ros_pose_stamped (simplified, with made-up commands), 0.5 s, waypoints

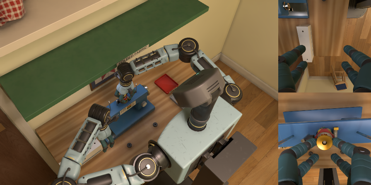R 486 3 243, 7 1 -100, -5 -100 -1, 26, tips 18 -21 132, 19 21 132, -19 21 131, -19 -20 131. L 333 256 297, 0 8 -100, -100 0 0, 72, tips 19 44 131, 19 -44 131, -19 -45 131, -19 44 131. Base. Camera -141 444 1349, 44 -38 -81, -65 -76 0
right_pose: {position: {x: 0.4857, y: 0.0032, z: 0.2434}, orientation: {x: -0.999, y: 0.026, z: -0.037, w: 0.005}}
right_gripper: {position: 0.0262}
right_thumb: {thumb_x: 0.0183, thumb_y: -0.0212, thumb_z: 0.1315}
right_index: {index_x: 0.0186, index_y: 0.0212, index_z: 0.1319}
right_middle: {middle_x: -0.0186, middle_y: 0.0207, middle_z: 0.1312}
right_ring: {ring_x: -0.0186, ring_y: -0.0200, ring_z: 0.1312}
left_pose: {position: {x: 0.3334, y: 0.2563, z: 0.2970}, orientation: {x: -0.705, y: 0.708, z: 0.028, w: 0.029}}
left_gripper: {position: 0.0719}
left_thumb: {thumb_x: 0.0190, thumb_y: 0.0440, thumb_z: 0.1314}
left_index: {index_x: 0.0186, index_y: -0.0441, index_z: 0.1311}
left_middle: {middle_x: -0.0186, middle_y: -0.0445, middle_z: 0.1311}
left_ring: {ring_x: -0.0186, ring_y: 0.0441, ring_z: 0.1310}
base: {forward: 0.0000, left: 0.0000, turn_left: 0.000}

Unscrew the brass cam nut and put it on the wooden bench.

right_pose: {position: {x: 0.4915, y: -0.0104, z: 0.2446}, orientation: {x: -0.921, y: -0.386, z: -0.032, w: -0.046}}
right_gripper: {position: 0.0089}
right_thumb: {thumb_x: 0.0183, thumb_y: -0.0070, thumb_z: 0.1266}
right_index: {index_x: 0.0186, index_y: -0.0019, index_z: 0.1233}
right_middle: {middle_x: -0.0186, middle_y: 0.0008, middle_z: 0.1239}
right_ring: {ring_x: -0.0186, ring_y: -0.0009, ring_z: 0.1237}
left_pose: {position: {x: 0.3334, y: 0.2565, z: 0.2970}, orientation: {x: -0.705, y: 0.708, z: 0.028, w: 0.029}}
left_gripper: {position: 0.0721}
left_index: {index_x: 0.0186, index_y: -0.0442, index_z: 0.1311}
left_middle: {middle_x: -0.0186, middle_y: -0.0452, middle_z: 0.1311}
left_ring: {ring_x: -0.0186, ring_y: 0.0443, ring_z: 0.1311}
base: {forward: 0.0000, left: 0.0001, turn_left: 0.000}
